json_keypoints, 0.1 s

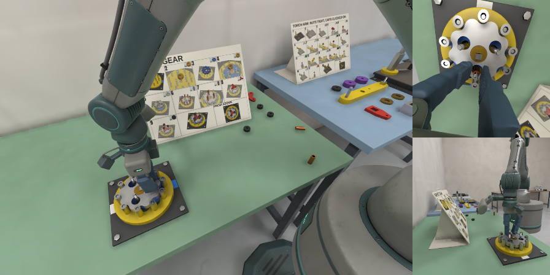R 512 307 60, 1 -1 -100, 91 -42 2, 20. Camera 175 368 499, 57 -45 -69, -65 -76 -4
{"arm": {"points": [510.3, 308.4, 179.5, 493.9, 315.8, 59.2, 530.0, 299.1, 59.9]}}

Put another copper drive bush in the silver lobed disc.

{"arm": {"points": [510.5, 308.9, 186.9, 491.5, 317.6, 66.6, 533.0, 298.4, 67.3]}}
